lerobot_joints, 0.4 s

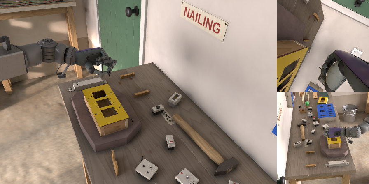R joints -27 82 125 -82 -55 10, 764 140 165, 39 -89 -24, 92 40 0, 0, tips 18 42 103, 20 52 102, 5 51 103, -8 29 68, -17 31 60. Torso joints 630. Base. Camera 545 -482 601, 37 70 -62, 89 -44 3
{"j1.pos": -26.7, "j2.pos": 82.3, "j3.pos": 124.5, "j4.pos": -81.8, "j5.pos": -54.7, "j6.pos": 10.2, "grip.pos": 0, "thumb_x.pos": 17.6, "thumb_y.pos": 42.3, "thumb_z.pos": 102.6, "index_x.pos": 20.1, "index_y.pos": 52.0, "index_z.pos": 102.3, "middle_x.pos": 4.9, "middle_y.pos": 50.8, "middle_z.pos": 103.5, "ring_x.pos": -7.7, "ring_y.pos": 28.9, "ring_z.pos": 67.9, "little_x.pos": -16.7, "little_y.pos": 31.0, "little_z.pos": 60.3, "t1.pos": 629.6, "forward.pos": 0.0, "left.pos": 0.0, "turn_left.pos": 0.0}

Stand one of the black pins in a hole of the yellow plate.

{"j1.pos": -18.2, "j2.pos": 81.2, "j3.pos": 74.8, "j4.pos": -84.5, "j5.pos": -40.2, "j6.pos": 8.4, "grip.pos": 0, "thumb_x.pos": 17.7, "thumb_y.pos": 43.8, "thumb_z.pos": 101.9, "index_x.pos": 20.6, "index_y.pos": 49.8, "index_z.pos": 100.8, "middle_x.pos": 4.9, "middle_y.pos": 50.9, "middle_z.pos": 103.6, "ring_x.pos": -7.9, "ring_y.pos": 28.9, "ring_z.pos": 65.6, "little_x.pos": -16.4, "little_y.pos": 31.3, "little_z.pos": 62.0, "t1.pos": 629.6, "forward.pos": -0.1, "left.pos": 0.0, "turn_left.pos": 0.0}
